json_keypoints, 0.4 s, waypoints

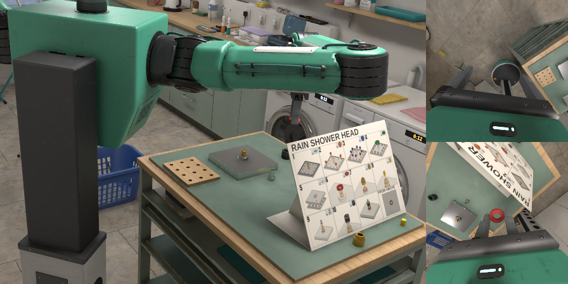R 317 -490 321, -1 0 -100, -98 -20 0, 33. L 610 293 406, 0 0 -100, 0 -100 0, 110. Base. Camera -1070 -595 837, 89 22 -41, 27 -96 7
{"right": {"points": [318.0, -490.5, 440.6, 343.3, -485.0, 320.5, 291.5, -495.5, 320.7]}, "left": {"points": [610.2, 292.9, 525.8, 610.0, 228.0, 405.7, 609.9, 358.0, 405.8]}, "base": [0.0, 0.0, 0.000]}

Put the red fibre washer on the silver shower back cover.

{"right": {"points": [392.2, -437.2, 394.1, 416.4, -435.7, 274.3, 369.5, -437.9, 274.0]}, "left": {"points": [609.9, 293.1, 525.9, 609.8, 228.1, 405.9, 609.7, 358.1, 405.9]}, "base": [-0.1, 0.1, 0.000]}
